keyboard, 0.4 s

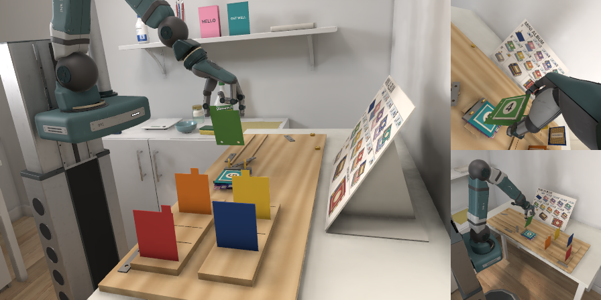R -18 193 906, -1 100 -4, 95 -1 -30, 53, tips 15 -1 124, 15 92 126, 6 44 71. Base. Camera 414, -3 31 95, 100 9 0

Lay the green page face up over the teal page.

> d21 f39 w70 i7 l1 x3
